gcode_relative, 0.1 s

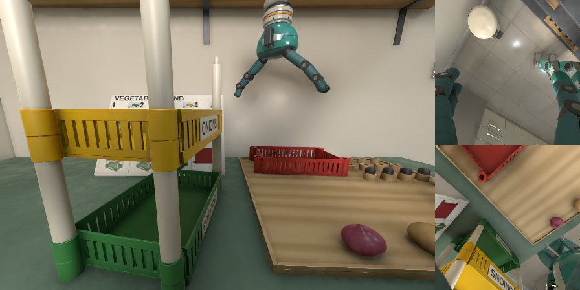R 436 -402 1100, -1 -1 -100, -98 -22 1, 126, tips 0 -101 126, 12 102 129, -12 101 129. L 234 522 1116, 0 0 -100, 0 -100 0, 126, tips 0 75 145, 12 -74 147, -12 -74 147. Base. Head -36 12. Camera 183 -55 1070, 79 -57 -21, -59 -81 0

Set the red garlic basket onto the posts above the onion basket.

T1 G91 G1 X-0.6 Y-9.3 Z-3.6 A0.0 B0.0 C6.0 S126.1
